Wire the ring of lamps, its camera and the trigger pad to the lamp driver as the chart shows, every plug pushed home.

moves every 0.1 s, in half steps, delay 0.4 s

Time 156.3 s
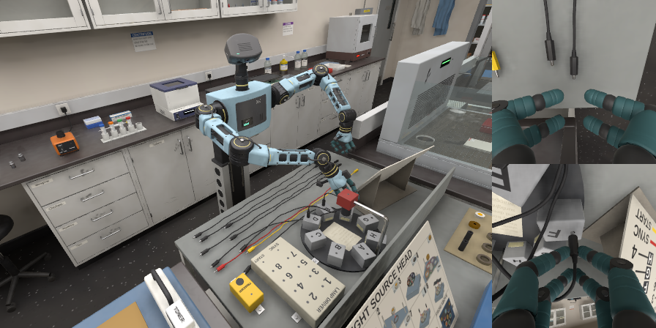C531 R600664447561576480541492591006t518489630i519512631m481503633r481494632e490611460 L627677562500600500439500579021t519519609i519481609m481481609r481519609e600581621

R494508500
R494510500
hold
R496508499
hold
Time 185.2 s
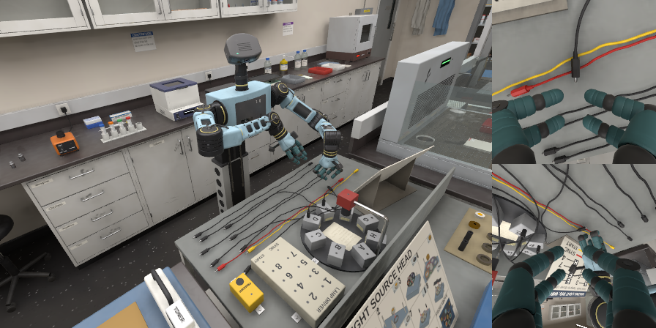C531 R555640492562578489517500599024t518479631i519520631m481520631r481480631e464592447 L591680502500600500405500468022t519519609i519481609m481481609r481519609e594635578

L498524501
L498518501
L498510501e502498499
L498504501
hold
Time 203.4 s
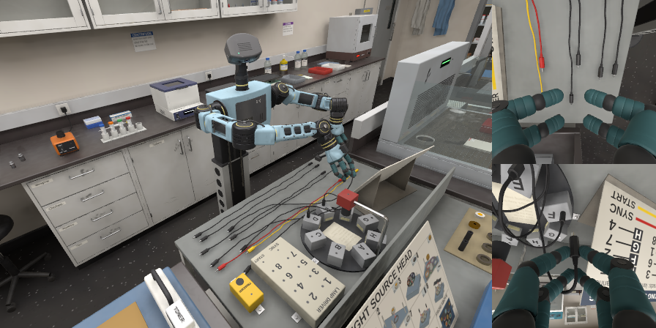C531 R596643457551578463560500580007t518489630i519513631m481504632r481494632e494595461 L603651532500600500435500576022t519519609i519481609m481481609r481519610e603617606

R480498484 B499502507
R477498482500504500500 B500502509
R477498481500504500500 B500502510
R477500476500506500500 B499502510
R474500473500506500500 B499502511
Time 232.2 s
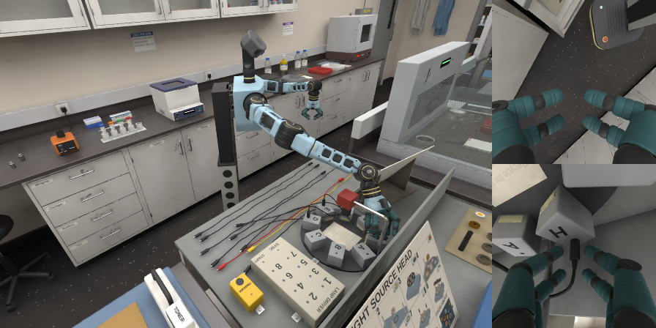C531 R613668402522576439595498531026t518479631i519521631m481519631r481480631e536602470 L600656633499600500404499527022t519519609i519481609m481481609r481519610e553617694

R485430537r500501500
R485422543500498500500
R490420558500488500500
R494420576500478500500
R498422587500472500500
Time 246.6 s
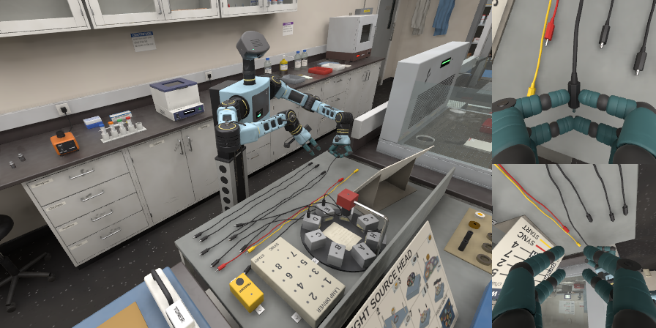C531 R573641511562578512481500598024t518480631i519520631m481520631r481480631e479594458 L619676543491591460420517558007t519512608i519488608m481495607r481505607e594628636

L477476481462480513500
L474476479463480515500
L473478475463482515500
L467480471463482515500e477524518
L464486468464482512500
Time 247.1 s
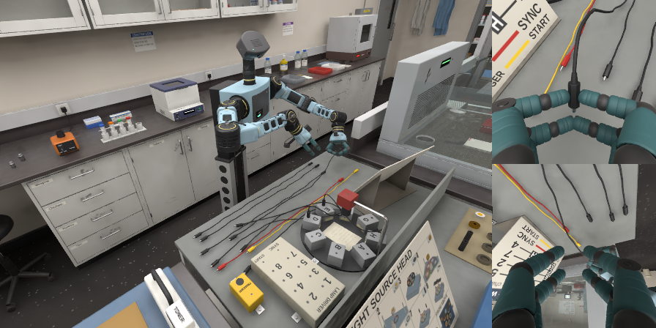C531 R573641511562578512481500598024t518480631i519520631m481520631r481480631e479594458 L613669537491573432410523536007t519512608i519488608m481495607r481505607e589634646

L459488465464480512500
L456492462462480513500
L452492459462480513500
L454492457462480513500
L452490457462480513500
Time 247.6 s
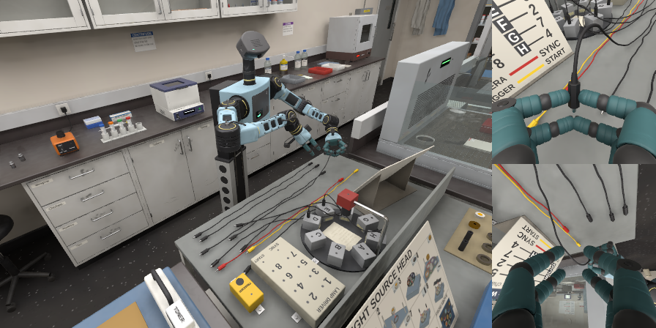C531 R573641511562578512481500598024t518480631i519520631m481520631r481480631e479594458 L607665530496550414403520516007t519512608i519488608m481495607r481505607e583640650

L452492457463482515500
L452492459465482514500
L454492458466482512500
L455494460470482510500
L458494464475486508500
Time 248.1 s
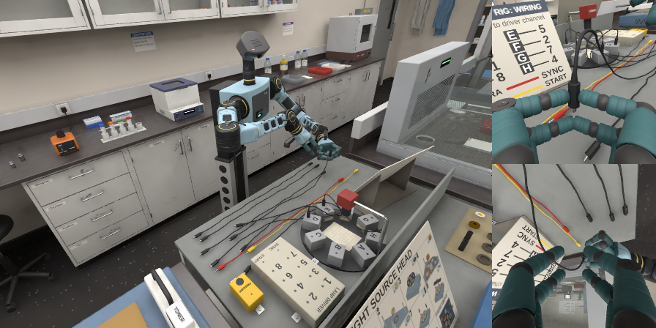C531 R573641511562578512481500598024t518480631i519520631m481520631r481480631e479594458 L598663521506526404401513498007t519512608i519488608m481495607r481505607e574649647

L469496477
L484498491494496502500
hold
hold
hold
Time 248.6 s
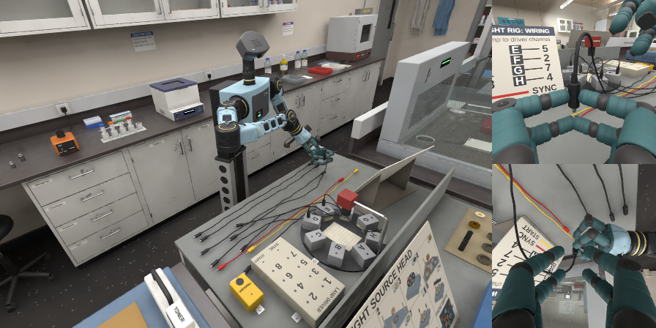C531 R573641511562578512481500598024t518480631i519520631m481520631r481480631e479594458 L589661511517502402402502483007t519512608i519488608m481495607r481505607e558660639

hold
hold
hold
hold
hold
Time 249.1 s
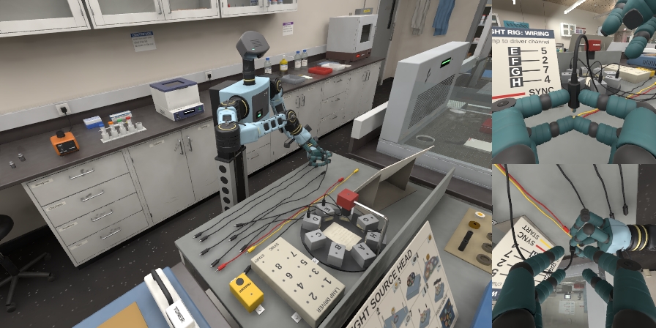C531 R573641511562578512481500598024t518480631i519520631m481520631r481480631e479594458 L587661509519500402402500481007t519512608i519488608m481495607r481505607e555661637

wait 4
R516508503
R534518506503502501500
R545524508
R547524507503500501500
R541522507503500501500
R534518507
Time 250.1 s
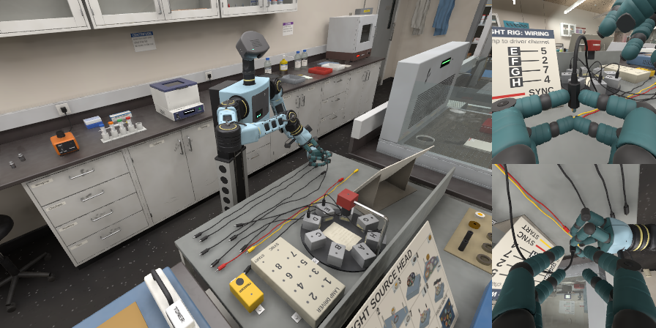C531 R575642511562578512481500598024t518480631i519520631m481520631r481480631e480594458 L587660509519500402402500481007t519512608i519488608m481495607r481505607e555661637

R528514507
R525512506
R523512505
R521510506
R513506506e516494503
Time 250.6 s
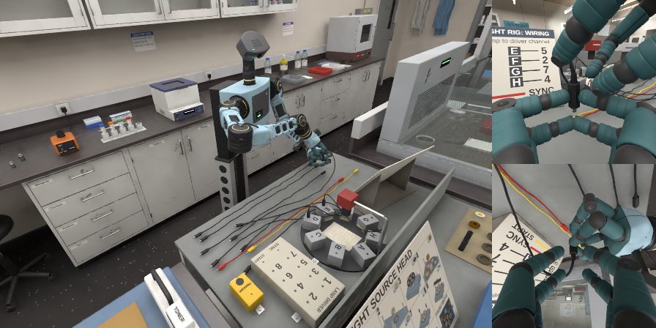C531 R584647513561578513482497598024t518480631i519520631m481520631r481480631e490596459 L587661509519500402402500481007t519512608i519488608m481495607r481505607e555661637

R506502504e510496503
Re502494499
hold
hold
hold
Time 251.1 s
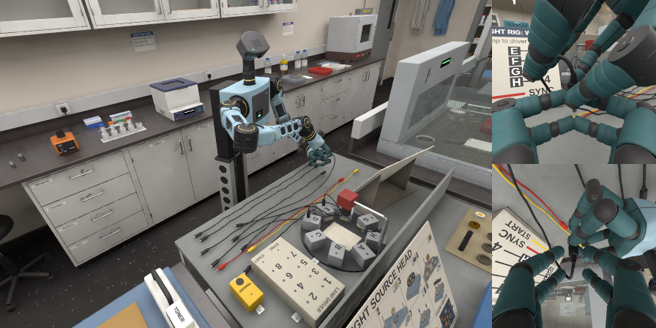C531 R589649514561578513482497598024t518480631i519520631m481520631r481480631e495597460 L587661509519500402402500481007t519512608i519488608m481495607r481505607e555661637

hold
hold
Rt500506500i500496500m500495500r500504500
hold
Rt500506500i500496500m500494500r500504500
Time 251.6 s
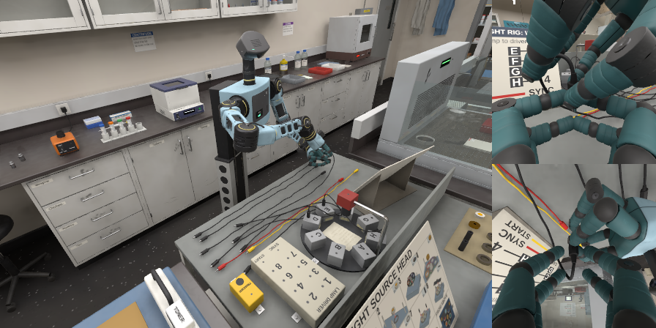C531 R589649514561578513482497598024t518480631i519520631m481520631r481480631e495596461 L587661509519500402402500481007t519512608i519488608m481495607r481505607e555661637

Rt500506500i500496500m500494500r500505500
Rt500506500i500496500m500494500
Rt500500499i500496500m500494499r500505500
Rt500499499i500501500m500494500r500505500
Ri500501500m500495500r500505500
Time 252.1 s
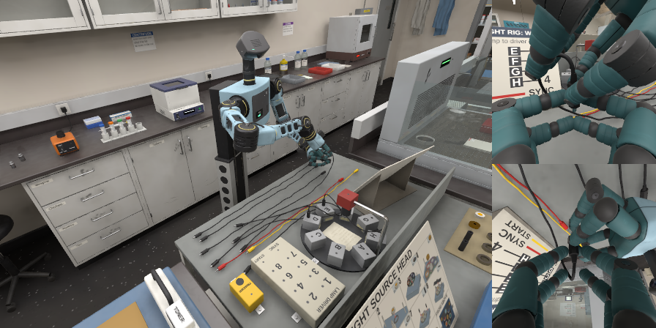C531 R589649514561578513482497598014t518486631i519516631m481514631r481484631e495596461 L587661509519500402402500481007t519512608i519488608m481495607r481505607e555661637

Rm500495500r500505500
Rm500495500r500505500
Rm500494500r500506500
Rm500494499r500508499
Ri500499500m500496498r500505498
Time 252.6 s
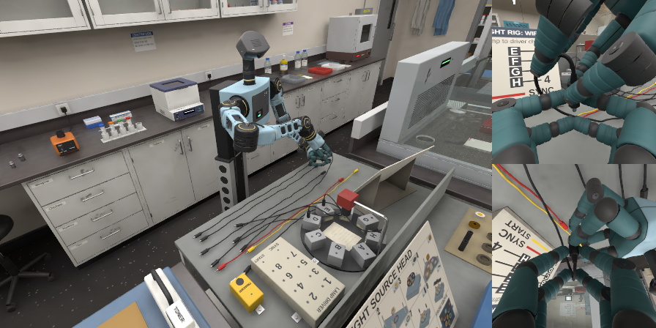C531 R589649513561578513482497598013t518486631i519515631m481507632r481490632e495596461 L587660509519500402402500481007t519512608i519488608m481495607r481505607e555661637

Rt500511496i500484494m500482490r500519490
Rt500521490i500470484m500468478r500533479
Rt500527484i500462473m500460466r500541467
R499498503i500463474m500461467
hold
Rm500462468r500539469
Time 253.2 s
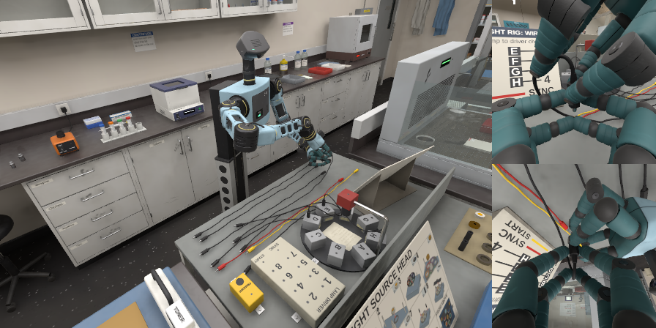C531 R589649514561578513482497598010t518487631i519513631m481505632r481491633e495596461 L587660509519500402402500481007t519512608i519488608m481495607r481505607e555661637

hold
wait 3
R497496503
hold
hold
hold
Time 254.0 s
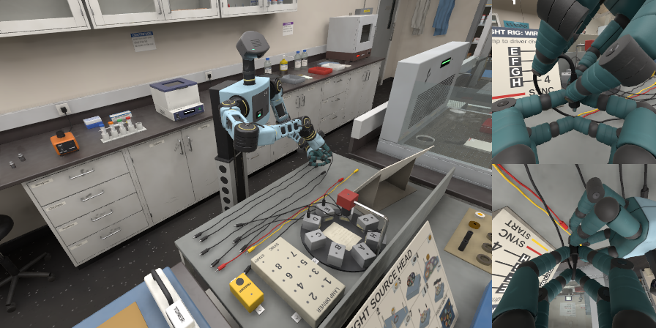C531 R589649514561578513482497598006t518489630i519512630m481504631r481493632e495597461 L587660509519500402402500481007t519512608i519488608m481495607r481505607e555661637

Lt500496498i500506496m500505496r500495496
Lt500499500i500501500m500501500r500499500
Lt500502500i500498500m500498500r500502500
Lt500504500i500496500m500496500r500504500
Lt500508500i500493500m500489500r500511500
Lt500508500i500492500
Lt500505501i500497501m500492501r500508501
Lt500500501m500495501r500505501
Rt500523487i500465477m500463471r500538472
Rt500518491i500472484m500470479r500531480 Lt500498500
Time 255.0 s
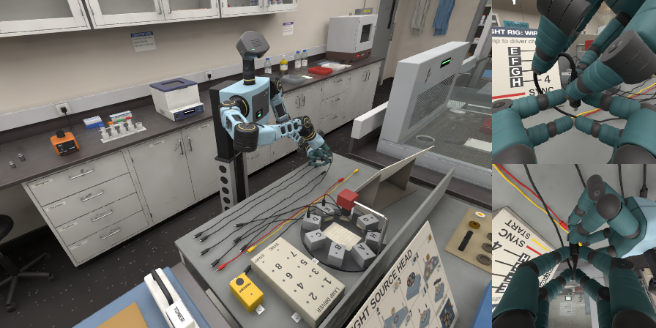C531 R589649514561578513482497598006t518489630i519512630m481504631r481492632e495596461 L587661509519500402402500481016t519516608i519484608m481490608r481510608e555661637

Rt500512495i500481491m500478487r500523487
Rt500511495i500482491m500479488r500522488
R499498503 L499500503
R499494503 L499506503
R499488503 L497512505
R499484503t500513495i500480491m500477487r500524487 L497516510
R498482501t500513494i500479490m500476486r500524486 L496514520
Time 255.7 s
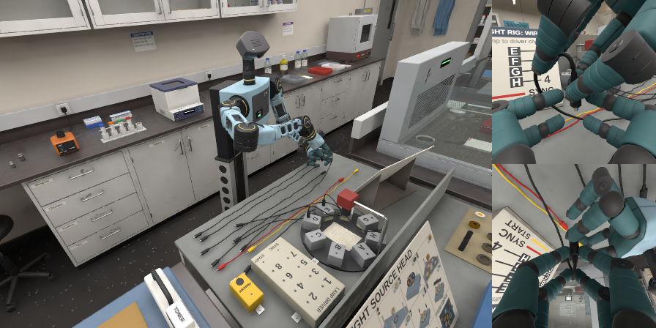C531 R589649514561578513482497598008t518489630i519513631m481504631r481492632e495596461 L587661509519500402402500481022t519519609i519481609m481481609r481519609e555661637

R497482503t500514493i500479489m500476485r500525485 L494510532
R497480503i500478489m500475485r500526485 L489504548
R499480503t500515493i500477488m500474484r500526484 L486500566
R499476492500504500500m500474483r500527483 L495490584504502499500
R497470472500514500500t500516493i500476487m500473483r500528483 L514476597512506498500
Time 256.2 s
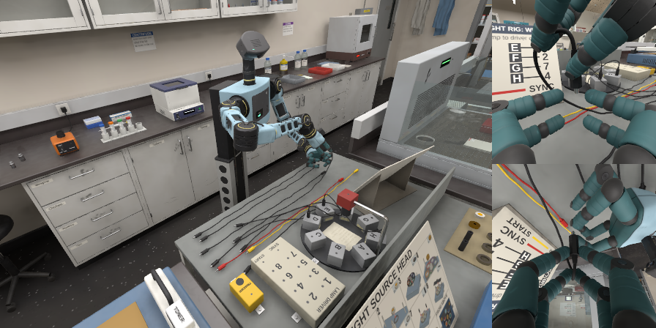C531 R589646514561578513482497598008t518489630i519512630m481504632r481492632e495595460 L587663511519500402402500481022t519519609i519481609m481481609r481519609e557660639

R495462453500522500500m500473482 L533462603520508495500
R493460443500526500500 L542456604524510496500
R496462438498526501500t500517491i500473485m500471480r500530481 L542454604526510495500
R502470436497526499500t500520490i500470482m500468477r500533478 L542454604528510495500
R505478435497524499500t500522488i500467479m500465473r500536474 L542454604528510495500
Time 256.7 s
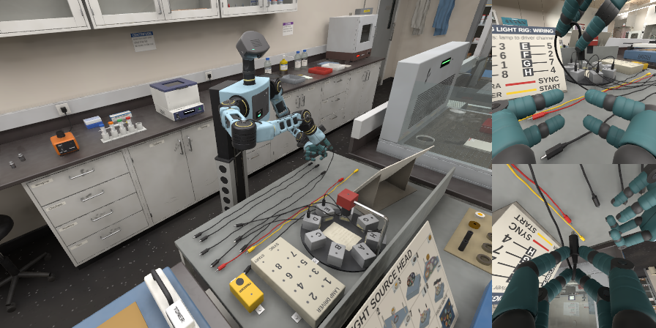C531 R589641510561578510487497599007t518489630i519512630m481504631r481492632e494594460 L587662529517505402402502483022t519519609i519481609m481481609r481519609e557656654

R510486435498522501500 L541456602526510495500
R512490437498520501500 L541458596523508494500
R511494446500516500500t500522487i500466477m500464471r500537472 L535464579520506495500
R508496455499512498500t500520489i500468480m500466475r500534475 L526470563518508496500
R507496459499510498500t500517492i500473485m500471480r500530481 L518474553516508497500
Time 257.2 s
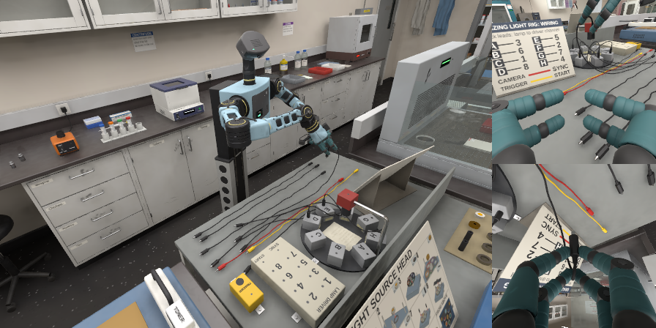C531 R590634494562578497508498600007t518489630i519512630m481504631r481492632e488591459 L597652555509527404401508492022t519519609i519481609m481481609r481519609e572622680

R510498454498512501500t500511495i500481491m500479487r500522488 L520474552520508495500
R515498444498516501500i500482491m500479488 L525472561525510494500
R520500434498518501500r500522488 L529472566530510494500e480394498
R521498430497518499500t500513494i500480490m500477486r500524486e511494502 L524476564534512495500e479412494
R518498428497518499500t500516493i500476487m500473483r500528483 L519480557538514493500e485428488
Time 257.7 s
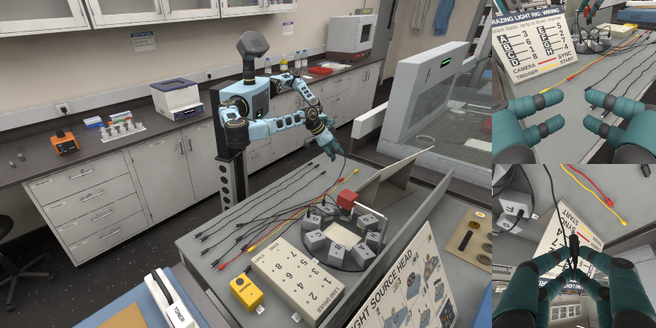C531 R592633484562578491517498598007t518489630i519512630m481504631r481492632e488592459 L602646569506540409401511499022t519519609i519481609m481481609r481519609e573600686

R518496428499518498500t500518491i500472484m500470479r500531480 L517484551542514492500e494440481
R520500428499520498500t500520489i500469481m500467476r500534476 L518486547542514492500e498452482
R520502428497520499500t500523487i500466477m500464471r500537472 L519486544542514492500e501452477
R521508430498518501500t500525486i500463474m500461468r500540469 L519486544542514492500e501452472
R520512434498516501500 L517486545542514492500e502448468
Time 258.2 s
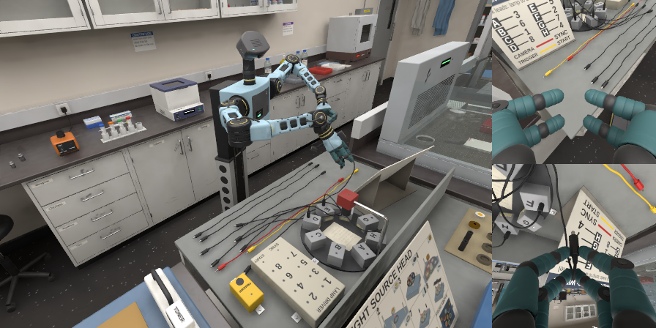C531 R598633467559578481532499595007t518489630i519512630m481504631r481492632e491591460 L608641584500564423402514513022t519519609i519481609m481481609r481519609e570573684

R519518437497516499500r500539469 L515484545542514492500
R517522439497514499500 L517484545542514492500
R519532443499514498500 L516488541542514494500
R520540447499512498500 L513494533542514494500
R521548451497510499500 L507508521540514493500e522466446
